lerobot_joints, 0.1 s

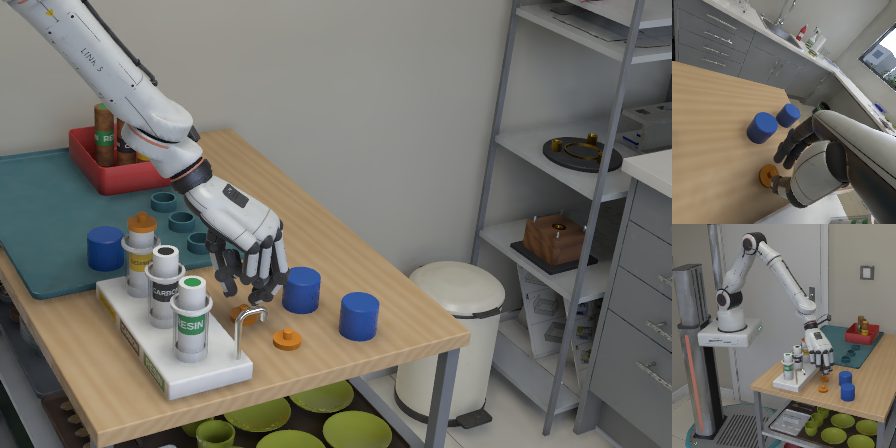R joints 22 29 113 -80 25 96, 608 -286 57, 1 0 -100, 53 -85 1, 20, tips 21 46 176, 33 86 178, 9 87 178, -14 58 94, -31 55 84. Torso joints 556. Base. Camera -385 -1318 915, 67 58 -46, 68 -73 8
{"j1.pos": 21.8, "j2.pos": 29.2, "j3.pos": 112.5, "j4.pos": -80.1, "j5.pos": 25.1, "j6.pos": 96.3, "grip.pos": 14, "thumb_x.pos": 21.2, "thumb_y.pos": 45.7, "thumb_z.pos": 176.3, "index_x.pos": 33.5, "index_y.pos": 86.3, "index_z.pos": 177.9, "middle_x.pos": 9.1, "middle_y.pos": 87.1, "middle_z.pos": 177.6, "ring_x.pos": -14.0, "ring_y.pos": 57.6, "ring_z.pos": 93.8, "little_x.pos": -30.6, "little_y.pos": 55.1, "little_z.pos": 84.4, "t1.pos": 555.6, "forward.pos": 0.0, "left.pos": 0.0, "turn_left.pos": 0.0}

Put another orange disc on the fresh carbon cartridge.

{"j1.pos": 21.7, "j2.pos": 31.4, "j3.pos": 112.3, "j4.pos": -84.6, "j5.pos": 24.6, "j6.pos": 101.4, "grip.pos": 14, "thumb_x.pos": 21.3, "thumb_y.pos": 45.7, "thumb_z.pos": 176.3, "index_x.pos": 33.4, "index_y.pos": 86.3, "index_z.pos": 177.9, "middle_x.pos": 9.1, "middle_y.pos": 86.6, "middle_z.pos": 177.5, "ring_x.pos": -14.0, "ring_y.pos": 57.5, "ring_z.pos": 93.9, "little_x.pos": -30.3, "little_y.pos": 55.3, "little_z.pos": 84.4, "t1.pos": 555.6, "forward.pos": 0.1, "left.pos": 0.0, "turn_left.pos": 0.0}
